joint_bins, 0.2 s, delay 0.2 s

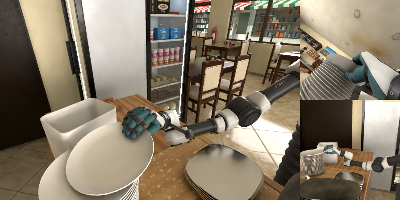R joints 52 19 35 -37 46 46, 756 -337 203, 94 25 -22, 16 21 96, 5, tips 15 38 124, 21 59 125, 3 56 125, -13 55 122, -27 61 109. Torso joints 333. Camera 917 -7 483, -50 -76 -42, -83 55 -1

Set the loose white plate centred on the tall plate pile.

128 128 128 128 128 128 61 128 128 128 128 125 128 128 128 128 128 129 129 128 126 128 128
